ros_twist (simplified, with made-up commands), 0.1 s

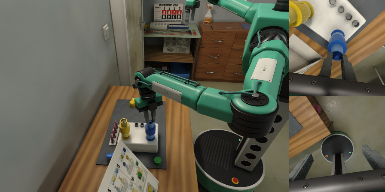R 494 -80 475, 0 0 -100, 0 -100 0, 110. L 439 572 207, -14 10 -98, -59 -81 0, 20. Base. Camera 197 1049 764, 39 -68 -62, -88 -48 -2

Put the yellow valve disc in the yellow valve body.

right_twist: {linear: {x: 0.000, y: 0.000, z: 0.000}, angular: {x: 0.00, y: 0.00, z: 0.00}}
right_gripper: {position: 0.110}
left_twist: {linear: {x: 0.004, y: -0.001, z: 0.024}, angular: {x: 0.00, y: 0.00, z: 0.00}}
left_gripper: {position: 0.026}
cmd_vel: {linear: {x: 0.000, y: 0.000}, angular: {z: 0.00}}
